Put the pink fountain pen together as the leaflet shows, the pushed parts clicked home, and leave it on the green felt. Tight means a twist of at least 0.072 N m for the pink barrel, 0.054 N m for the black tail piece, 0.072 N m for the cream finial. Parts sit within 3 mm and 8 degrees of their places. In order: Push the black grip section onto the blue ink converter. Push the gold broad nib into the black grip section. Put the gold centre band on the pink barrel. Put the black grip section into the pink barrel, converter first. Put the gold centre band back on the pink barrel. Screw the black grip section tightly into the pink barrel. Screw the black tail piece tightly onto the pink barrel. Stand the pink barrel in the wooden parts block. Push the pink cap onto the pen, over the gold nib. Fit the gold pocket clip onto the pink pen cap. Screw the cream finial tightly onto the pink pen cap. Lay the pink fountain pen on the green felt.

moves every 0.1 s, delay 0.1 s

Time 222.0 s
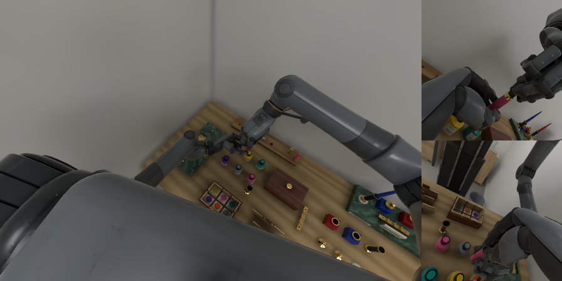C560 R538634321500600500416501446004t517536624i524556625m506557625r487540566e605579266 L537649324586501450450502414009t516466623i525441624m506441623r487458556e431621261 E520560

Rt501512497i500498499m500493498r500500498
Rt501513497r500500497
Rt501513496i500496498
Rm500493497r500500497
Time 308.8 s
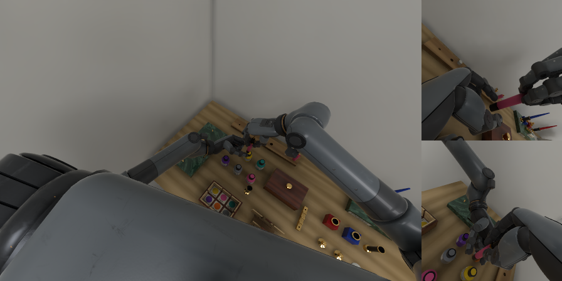C560 R538633321499600499409499542006t517535623i524557624m506558624r486543557e608596238 L536651324587501450452473416013t517474623i525434625m506456575r487460566e422618266 E520560

R500498501499447500500
R499498501499447500500
R499499501499456500500
R499499501499467500500
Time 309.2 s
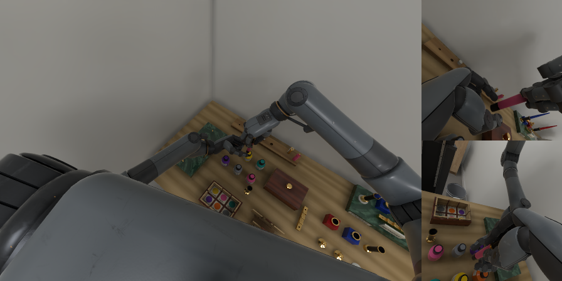C560 R538632321499600498406499467006t517535623i524557624m506558624r486543557e606588256 L537651324587501450452473416013t517474623i525434625m506456575r487460566e422618266 E520560

R500499500499482500500
R501499499500494500500
Rt501510497i500497500m500493497
Rt500508498i500498500m500494498
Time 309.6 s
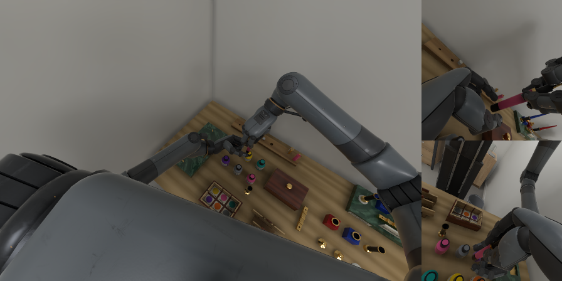C560 R538632321499600498416498446006t517535623i524557624m506558624r486543557e602586264 L537651324587501450452473416013t517474623i525434625m506456575r487460566e422618266 E520560

hold
hold
R498499500499500499500m500494497 Lt500498501i499503500
R498499500498500499500 Lt500496501i499505500
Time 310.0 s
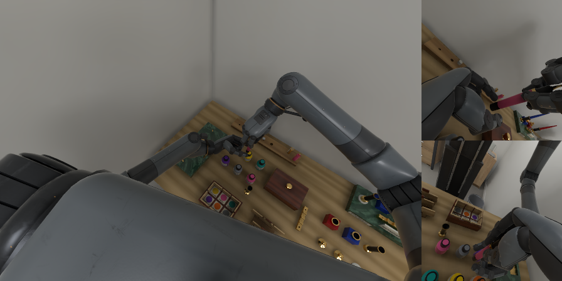C560 R538632321500600497416498446006t517535623i524557625m506558624r486543557e602586264 L537651324587501450452473417013t516474623i525434625m506456575r487460566e422618266 E520560

R499499500498500499500 Li499506500
Lt500495500i499506500
Lt500494500i499506500
Lt500494500i499506500
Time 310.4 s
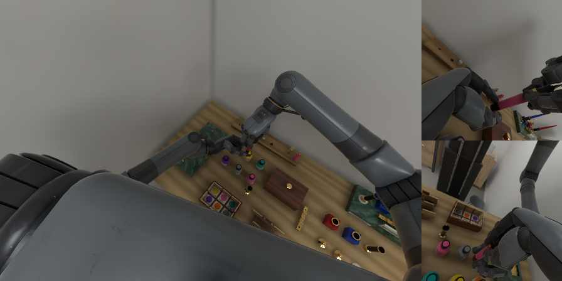C560 R538632321501600495416498446006t517535623i524557625m506558624r486543557e601586265 L537651324587501450452473416005t517470624i525440625m506456575r487460566e422618266 E520560

Lt500494500i499506500
R500500500500501500500 Lt501495498i500506498
R500500500500505500500 Lt501491496i499510495m500500497r500500498
R500500500500510500500 Lt502486495i499514493r500500497
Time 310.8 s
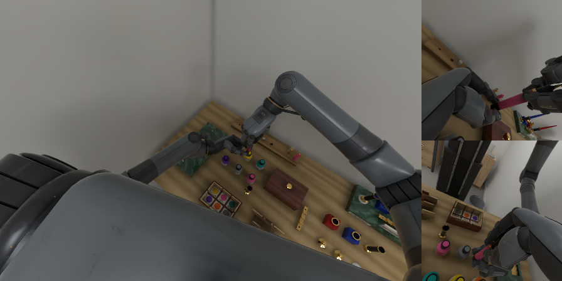C560 R538632321501600495415498447006t517535623i524557625m506558624r486543557e601586265 L537651324587501450452473416001t516467624i524443626m506456575r487460566e422618266 E520560

R500500499500519500500 Lm500500497
R500500499501528500500 Lm500500497r500500497
R501500499501538500500 Lm500500497r500500497
R500500499501546500500t501510497i500496499m500493497 Lm500500497
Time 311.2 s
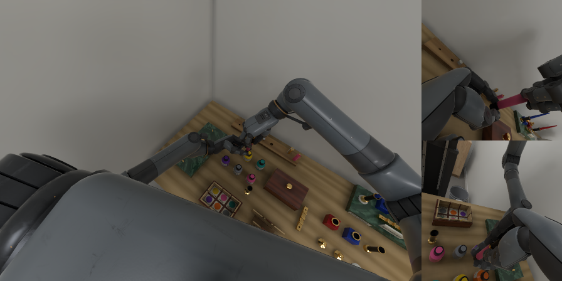C560 R538632321500600496402499479006t517535623i524557625m506558624r486543557e605588258 L537651324587501450452473417000t516466623i524443625m506456571r487460563e422618266 E520560

R500500499501549500500t501511496i500496498m500492496 Lm500500497r500500497
R499500499501550501500t501512496i500495498e505516459
R499500499501550501500 Lm500500497r500499497
R499500500500550500500e487526468
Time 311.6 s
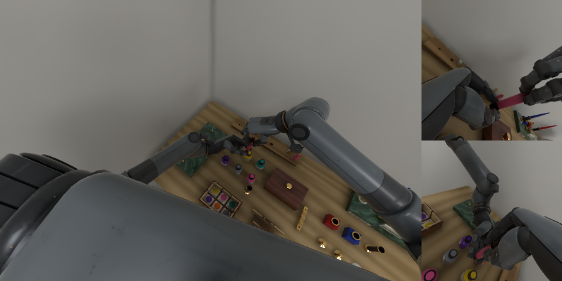C560 R537632321497600497414499551006t517535623i524557624m506558624r486543557e610593241 L536651324587501450452473417000t516466623i524443625m506456567r487460560e422618267 E520560

R498501500500550500500i500496499 Li499514495m500500497r500499498
R498501500501550499500
R498501500501550499500
R499500501501551499500 Lm500499499r500499499
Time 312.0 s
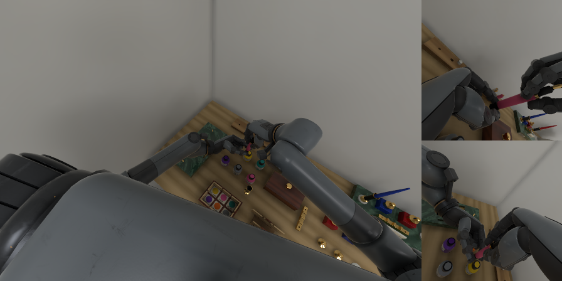C560 R537632321496600500472499596006t517535623i524557625m506558624r486543557e601606230 L536651324587501450452473417000t516465623i524443625m506456564r487459557e422618267 E520560

R499500501500551499500
R499501501500549499500
R499501501500542499500
R499500500500532499500
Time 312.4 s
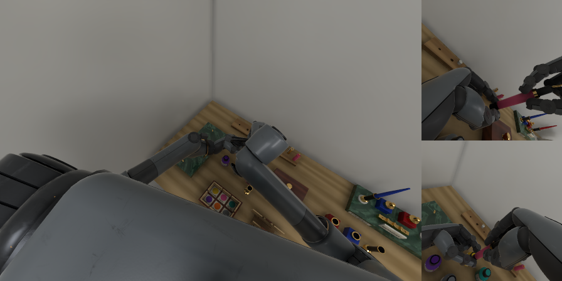C560 R537632322497600503544498590006t517535623i524557625m506558624r486543557e582617232 L537651324587501450452473417000t516465623i524443625m506455564r486458557e422618266 E520560

R499500499500517499500
R500500499499505499500t501510497i500497499
R501500500499501499500t501508498i500498499m500494497
R500500500
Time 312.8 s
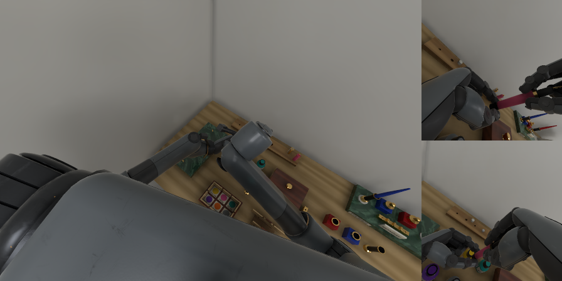C560 R537632322499600503563498577006t517535623i524557625m506558624r486543557e572620235 L537651324587501450452473417000t516465623i524443625m506455563r486458557e422618266 E520560

Lt503491498i499511496
Lt501497499i500504499
R500500500500499500500 Lt500501500i500499500
R500500500500498500500 Lt500501500i500499500
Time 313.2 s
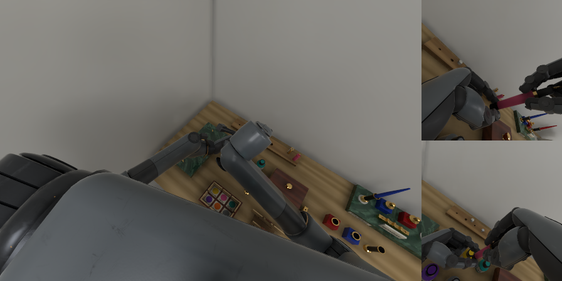C560 R537632322499600503563498578006t517535623i524557624m506558624r486543557e572620235 L537651324587501450452473417001t516466623i524442626m506455563r486458557e422618266 E520560

R501500500500497500500 Lt500502500i500498500
R501500500500490500500 Lt500502500i500498500
R500500500500481500500e523495494 Lt500506500i500493499m500500502r500501502
R500500499500466500500 Lt501507500i501492499m500501506r500501505
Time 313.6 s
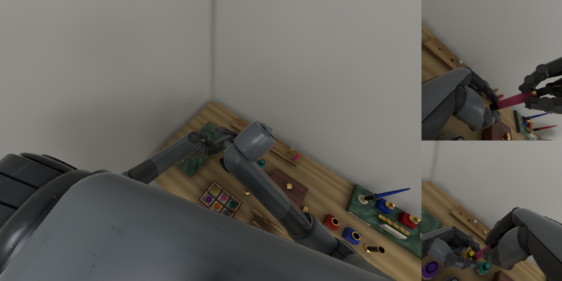C560 R537632322499600503554498584006t517535623i524557624m506558624r486543557e575619234 L537651324587501450452473417004t515468623i525440626m506455564r486458557e422618266 E520560

R501500499500453500500 Lt501505500i500494499m500502507r500502506
R502500499500448500500t500510497i500496499m500493497 Lm500501507r500502506
R502499499500447501500t501511496 Lm500500506r500501505
R501498500499447501500t501512496m500492497 Lr500500504
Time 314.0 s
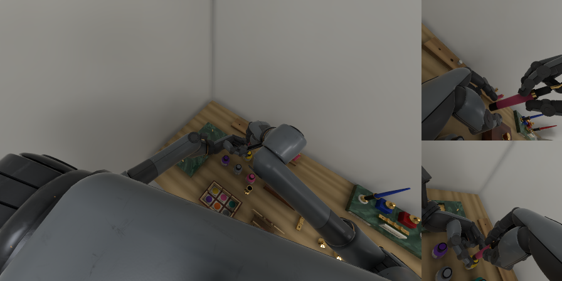C560 R537633321498600501487499599006t517535623i524557624m506558624r486543557e592612230 L536651324587501450452473416012t516474623i525433625m506457571r487460563e422618267 E520560

R501498501499446501500i500495498m500492496
R501499501500447501500
R501499501500448501500t500511496
R501498501499447501500
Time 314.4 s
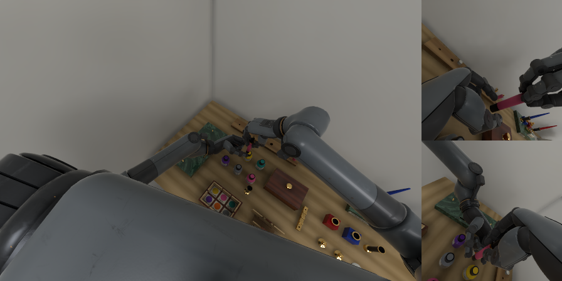C560 R537633321498600498420499560006t518535623i524557624m506558624r486543557e609597236 L536651324587501450452473416013t516474623i525433625m506456574r487460566e422618266 E520560

R500498501499446501500e495482543
R499498501499446501500
R499499500499448500500
R499499500499456500500
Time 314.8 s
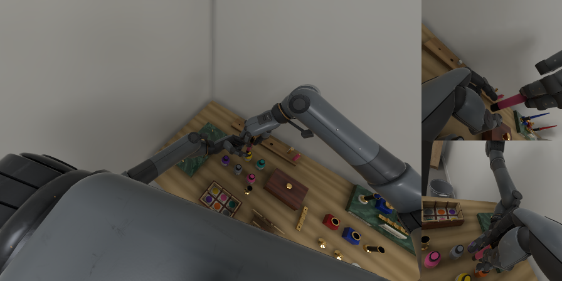C560 R538632321499600496401499484006t517535623i524557624m506558624r486543557e608588253 L536651324587501450452473416013t516474623i525433625m506456574r487460566e422618266 E520560

R499499500499466500500
R500499500499481500500
hold
R500500499t500510497i500497499m500493497
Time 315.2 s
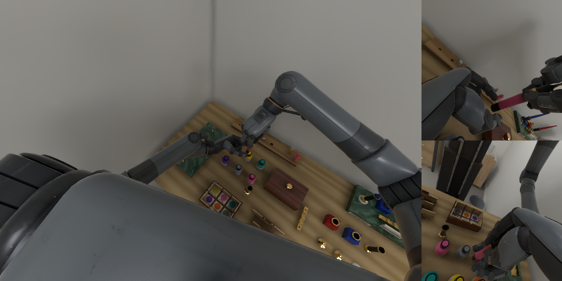C560 R538632321501600495416498446006t517535623i524557624m506558624r486543557e602585265 L537651324587501450452473416013t516474623i525433625m506456574r487460566e422618266 E520560

Rt500508498i500498500m500494498
hold
hold
R500500500501500500500i500497499m500494497 Lt501498500i500501500
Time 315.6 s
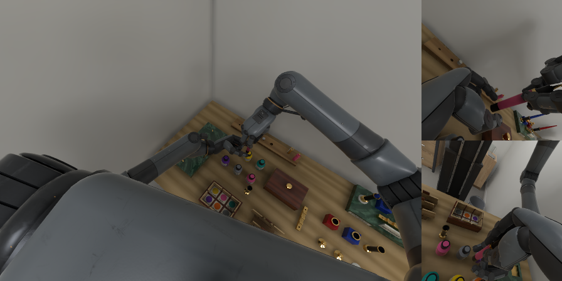C560 R538632321501600495416498446006t517535623i524557625m506558624r486543557e601585266 L536651324587501450452473416013t516474623i525433625m506456574r487460566e422618266 E520560

R501499500502500501500 Lt501496500i500503500
hold
Lt500496500i500503500
Lt500497500i500504500
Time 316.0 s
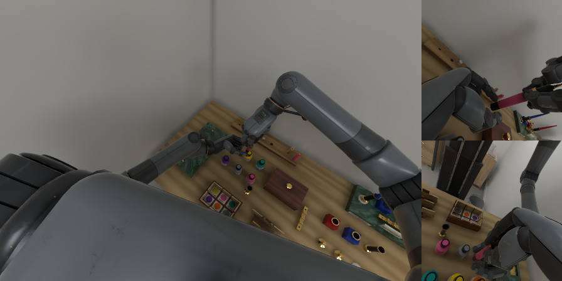C560 R538632321500600497416498446006t517535623i524557625m506558624r486543557e602585265 L536651324587501450452473416008t517471623i525436625m506456574r487460566e422618266 E520560

Lt500497500
Lt500497500i500504500
R500500499500501500500 Lt500497500i500504500
R500500499500505500500 Lt500497500i500504500
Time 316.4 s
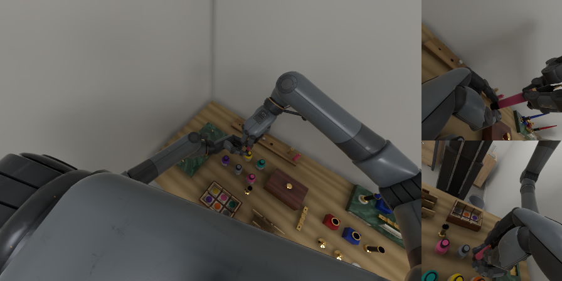C560 R538632321500600497416498446006t517535623i524557625m506558624r486543557e602585265 L537651324587501450452473417003t517467623i525439625m506456574r487460566e422618266 E520560

R500500500500510500500 Lt500501500i500500499
R501500500500519500500 Lt501496498i500504498
R501500499500528500500 Lt501491497i499509497m500500497r500500497
R500500499501538501500 Lt501488496i499512496
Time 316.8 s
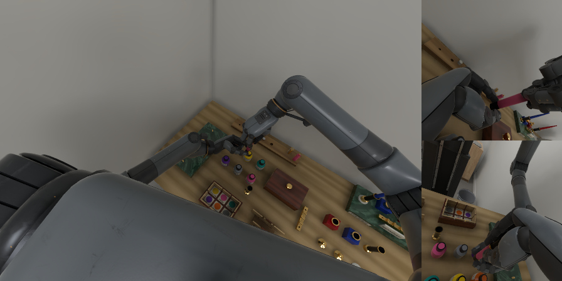C560 R538632321499600497406498466006t517535623i524557625m506558624r486543557e604586261 L537651324587501450452473417001t517466623i525441624m506456574r487460566e422618266 E520560

R500500499501546501500t500510497i500497499m500493497 Lt501490497m500500497
R500500498500550500500t501511496i500496498m500492496 Lm500500497r500500497
R500501498500550500500t501512496 Lm500500497r500500497
R499501499501550500500e499520462 Lm500500497
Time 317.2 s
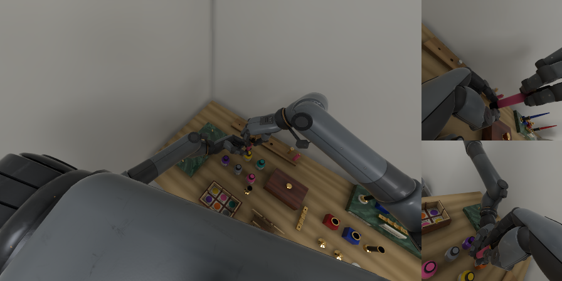C560 R538632321498600498406499534006t517535623i524557624m506558624r486543557e611590246 L536651324587501450452473417000t517465622i525442624m506456570r487460562e422618267 E520560

R498501500501549500500 Lm500500497r500500497
R498501500501550500500
R499501500501551500500 Li499511496m500500497r500499497
R498501500501551500500
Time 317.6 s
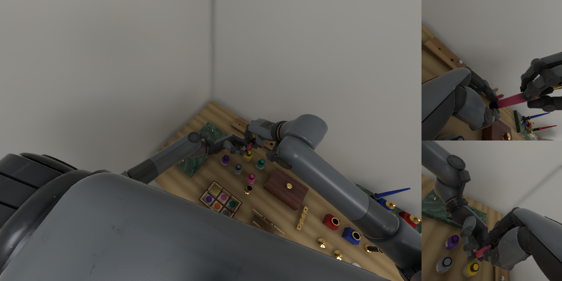C560 R537632321497600501454498589006t517535623i524556624m506558624r486543557e607600232 L536651324587501450452473417000t516465622i524442624m506456567r487460559e422618267 E520560

R498500500500551500500
R499500501500551499500 Lm500499498r500499499
R499501501500549499500
R498501500500542499500
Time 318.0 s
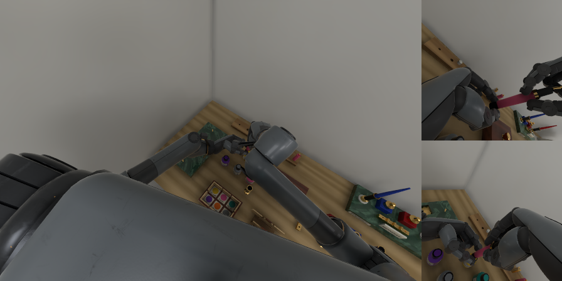C560 R537632321498600503528498596006t517535623i524557624m506558624r486543557e589614231 L537651324587501450452473417000t516465622i524442624m506456564r487458557e422618267 E520560

R498500500500532499500
R499500500500518499500
R500500500t501510497i500498500m500493497
R501500500499501499500t501508498m500494498
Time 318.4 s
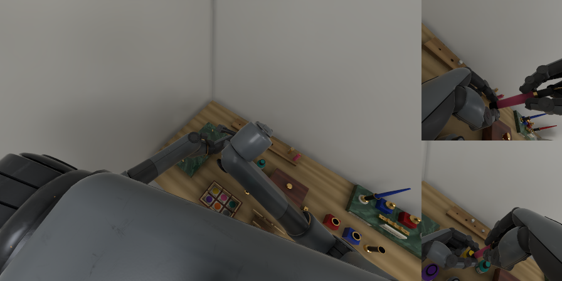C560 R537632321499600504563497578006t517535623i524557624m506558624r486543557e574619235 L537651324587501450452473417000t516465622i524442624m506455564r487458557e422618266 E520560

hold
Rm500494497
Lt502493498i499508497r500499499
Lt501498499i500503499r500499500
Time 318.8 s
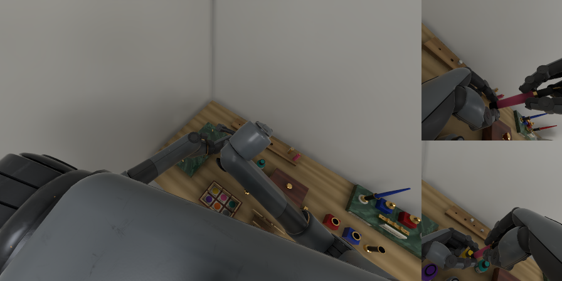C560 R537632322500600503563497577006t517535623i524557625m506558624r486543557e573619236 L537651324587501450452473417000t516465622i524442624m506455564r487458557e422618266 E520560

Lt500501500i500499500r500501500
R500500500500499500500 Lt500501500i500499500r500501501
R500500500500496500500 Lt500502500i500498500
R500500499500490500500 Lt500502500i500498500
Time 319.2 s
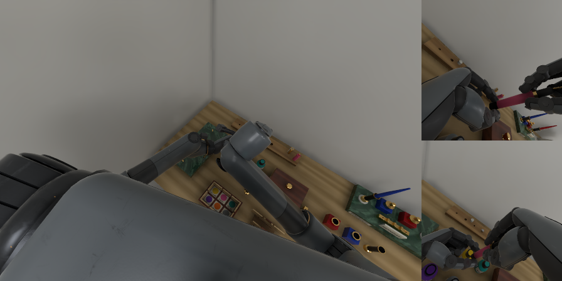C560 R537632322500600503562497578006t517535623i524557625m506558624r486543557e574619236 L537651324587501450452473417002t516466622i525440625m506455564r487458557e422618266 E520560

R500500499500481500500 Lt500505500i500495500m500500502r500500501
R501500499500466500500e536488486 Lt501506501i501495500m500501505r500501505
R502500499500453500500 Lm500500506r500501505
R502499499500448500500t500510497i500497499m500494497 Li500497500m500500506r500501506
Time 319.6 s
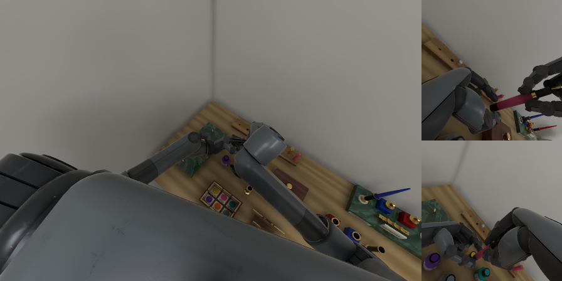C560 R537633321499600503527498596006t517535623i524557625m506558624r486543557e583617232 L537651324587501450452473416009t516471623i525435624m506456567r487459560e422618266 E520560

R502499500500447500500t500512496i500496498m500493497 Lt500502500m500500506r500501505
R501499500500446501500 Lt500501500m500501505
R501498501500447501500m500492496
R501498501500447501500 Lr500500501
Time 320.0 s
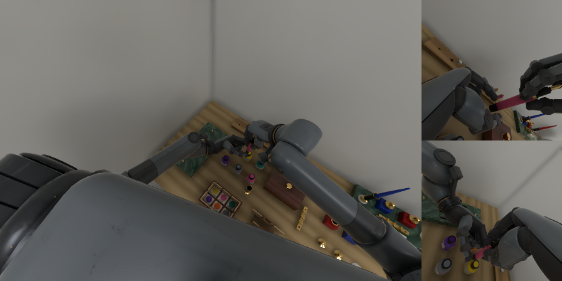C560 R537633321498600501449498586006t517535623i524557624m506558624r486543557e603604230 L536651324587501450452473416012t517473623i525433624m506456574r487460566e422618266 E520560

R501498501499447500500
R501498501499447500500e507473539
R500498502499447501500
R499498502499446501500
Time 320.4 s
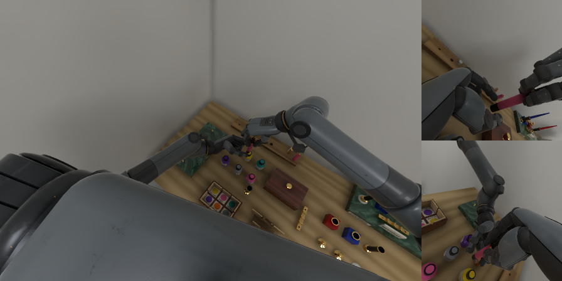C560 R538633321499600499403499524006t517535623i524557624m506558624r486543557e612589243 L536651324587501450452473416012t517474623i525433624m506457574r487460566e422618266 E520560

R499498501499448500500
R499499500499456500500
R499499500499466500500
R500499500500481500500
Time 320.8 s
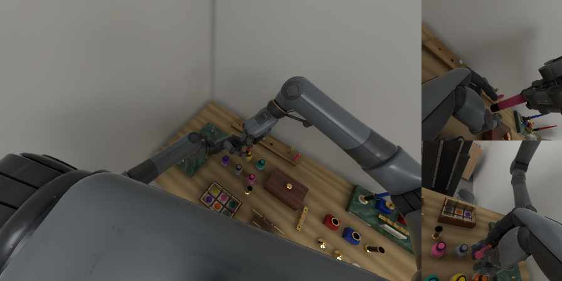C560 R538633321499600497411498455006t517535623i524557624m506558624r486543557e606584261 L537651324587501450452473416012t517474623i525433624m506457574r487460566e422618266 E520560

hold
Rt500510497i500497500m500493497
Rt500508498i500498500m500494498
hold
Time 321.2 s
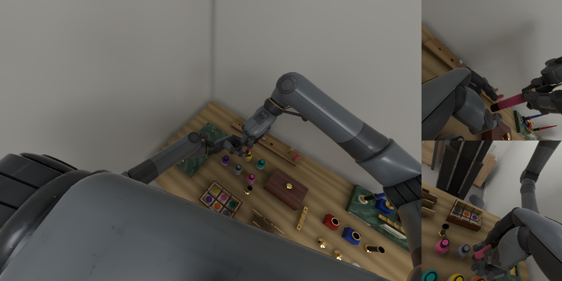C560 R538633321499600497416498446006t517535623i524557625m506558624r486543557e603583265 L536651324587501450452473416012t517474623i525433624m506457574r487460566e422618266 E520560

Rm500494497
Rt500508497 Lt500498500i500501500
R500499499499500500500 Lt500496500i500503500
hold
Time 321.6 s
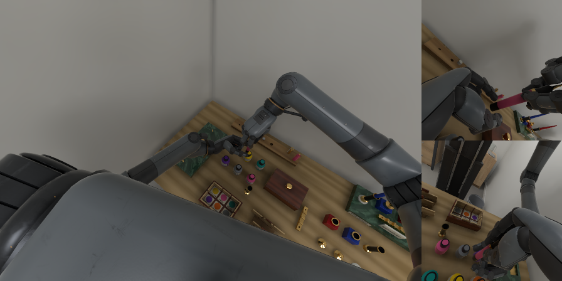C560 R538633321500600497416498446006t517535623i524557625m506558624r486543557e603583265 L537651324587501450452473417011t517473623i525434624m506457574r487460566e422618266 E520560

R500499500 Lt500496500i500503500
Lt500497500i500503500
Lt500497500i500503500
Lt500497500i500504500
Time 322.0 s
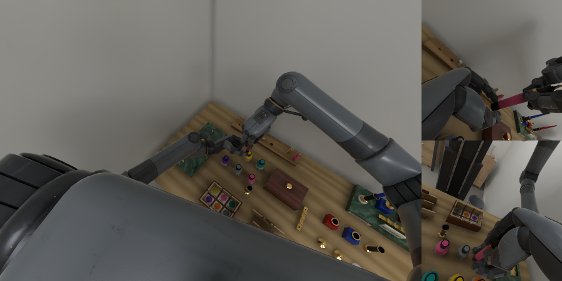C560 R538632321500600496416498446006t517535623i524557625m506558624r486543557e603583265 L537651324587501450452473416005t517468623i525437625m506457574r487460566e422618266 E520560

Lt500497500i500504500
R500500500500501499500 Lt500497500i500504500
R500500500500505500500 Lt500499500i500501500
R500500500500511500500 Lt501494498i500505498m500500499r500500499
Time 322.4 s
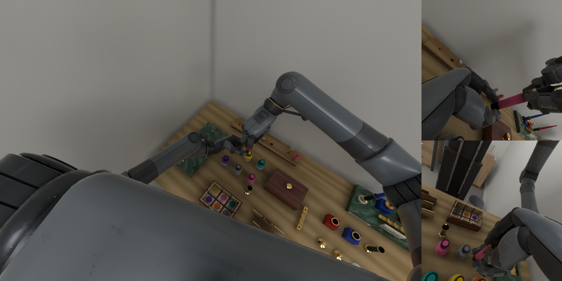C560 R538632321500600496415498447006t517535623i524557625m506558624r486543557e603583266 L536651324587501450452473416002t517467624i525440625m506457574r487460566e422618266 E520560

R500500499500519500500 Lt501490497i499510496m500500497r500500497
R500500499500527500500 Lt501488496i499512495
R500500499500538500500 Li499512496m500500497r500500497
R500500499501546500500 Lm500500497r500500497
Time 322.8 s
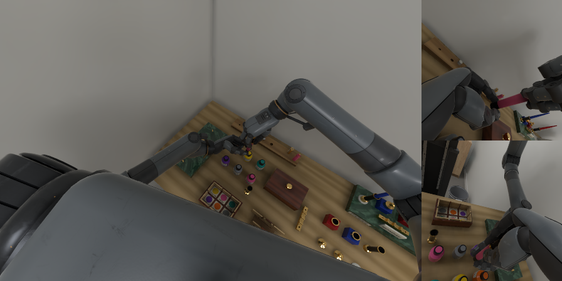C560 R538632321499600496402499479006t517535623i524557625m506558624r486543557e607585259 L537651324587501450452473417000t516464623i525441624m506457572r487460564e422618266 E520560

R500500499501549500500t501510497i500496498m500493497 Lt502490497i499512496m500500497r500500497
R500500499501550501500t501511496i500495498m500492496 Lm500500497r500500497
R499501499501550501500t501512496e501519463
R499501499501550500500 Lm500500497r500499497
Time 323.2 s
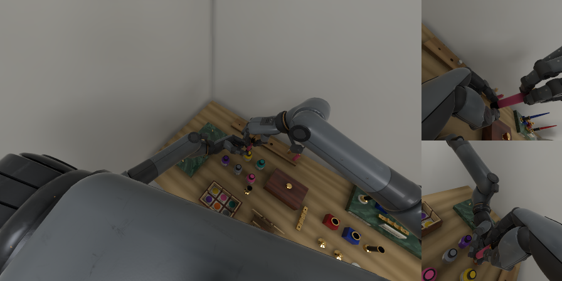C560 R538632321497600498414499551006t517535623i524557624m506558624r486543557e613588242 L537651324587501450452473417000t516464623i525441625m506457568r487460560e422618267 E520560

R498501499500550500500
R498501500500550500500e468538483
R498501500501551499500 Lm500499498r500499499
R499501500501551498500
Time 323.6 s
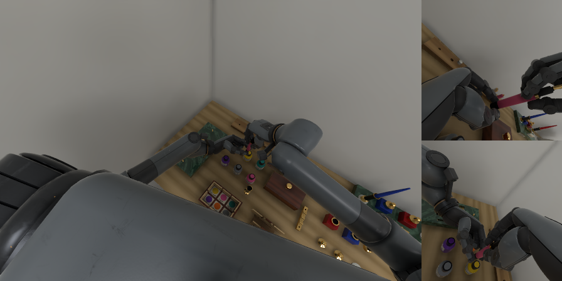C560 R537632321496600501472498596006t517535623i524557624m506558624r486543557e605602231 L536651324587501450452473417000t516464623i525441625m506457566r487459558e422618267 E520560

R499501501500551499500
R499501501500549499500 Lm500499499r500499499
R498501500500542499500e458516518
R498500500500532499500
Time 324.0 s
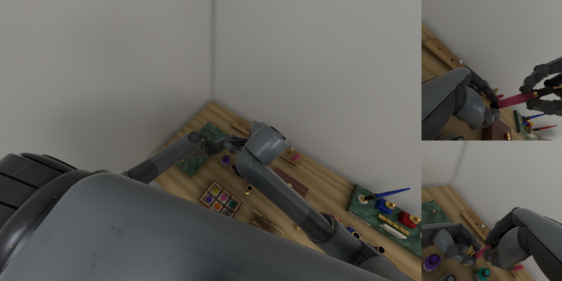C560 R537632321498600503544498590006t517535623i524557624m506558624r486543557e585615233 L537651324587501450452473417000t516464623i525441625m506455564r487458557e422618266 E520560

R500500500500518499500
R500500500499506499500t501510497i500497499m500493497
Rt501508498i500498500m500494498
hold
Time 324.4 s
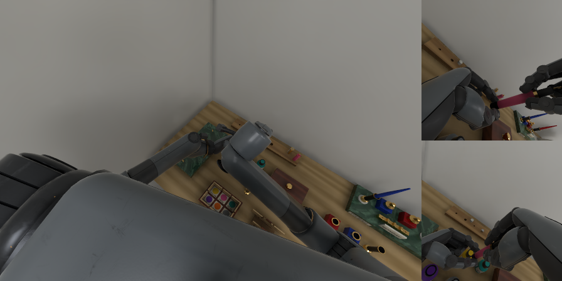C560 R537632322500600503564497577006t517535623i524557624m506558624r486543557e576618238 L537651324587501450452473417000t516464623i525441625m506455564r486457556e422618266 E520560

Ri500498499 Lt502493498i499509497
Rm500494497 Lt501497499i500503499
R500501500500499500500 Lt500501500i500499500
R501501500500498500500 Lt500501500i500499500
R501500499500497500500 Lt500502500i500499500
